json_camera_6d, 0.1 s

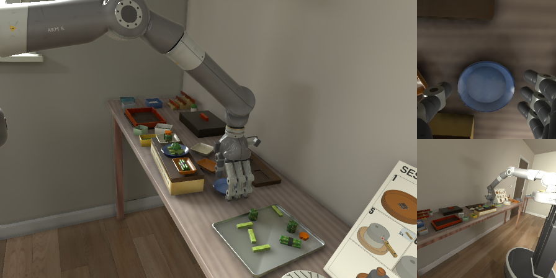R 66 144 1031, -9 91 40, 39 40 -83, 114, tips 0 -70 176, 30 68 178, 0 68 178, -30 68 178. Base. Camera 580, 9 -91 -40
{"arm": {"position": [0.066, 0.144, 1.031], "rotation": [0.917, -0.081, 0.390, 0.388, 0.403, -0.829], "gripper": 0.114, "thumb": [0.000, -0.070, 0.176], "index": [0.030, 0.068, 0.178], "middle": [0.000, 0.068, 0.178], "ring": [-0.030, 0.068, 0.178]}, "base": [0.000, 0.000, 0.000]}

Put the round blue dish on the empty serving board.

{"arm": {"position": [0.065, 0.150, 1.033], "rotation": [0.919, -0.082, 0.387, 0.385, 0.403, -0.830], "gripper": 0.115, "thumb": [0.000, -0.070, 0.176], "index": [0.030, 0.068, 0.178], "middle": [0.000, 0.067, 0.178], "ring": [-0.030, 0.068, 0.178]}, "base": [0.000, 0.000, 0.000]}
